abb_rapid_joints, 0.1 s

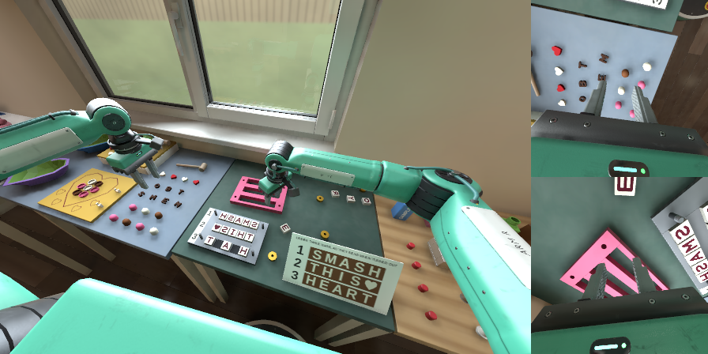R joints 82 9 -90 90 -101 83 27, 559 90 70, 7 9 -99, -81 58 0, 40. L joints 120 85 -113 118 95 -95 -62, 446 469 191, 1 0 -100, -100 8 -1, 40. Torso joints 588. Base. Camera 135 21 583, 71 16 -69, 22 -97 0
T_ROB_R: MoveAbsJ [81.9,9.0,-90.3,90.0,-101.3,82.7,27.0], vmax, fine, tool0;
T_ROB_R: g_MoveTo 39.9;
T_ROB_L: MoveAbsJ [120.4,85.2,-113.2,117.8,95.1,-94.5,-62.4], vmax, fine, tool0;
T_ROB_L: g_MoveTo 39.9;
Set_torso [587.6];
Set_base [0.0,0.0,0.0];

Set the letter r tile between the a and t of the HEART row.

T_ROB_R: MoveAbsJ [81.5,16.7,-89.7,92.2,-102.8,81.1,30.7], vmax, fine, tool0;
Set_base [-0.1,-0.2,0.0];
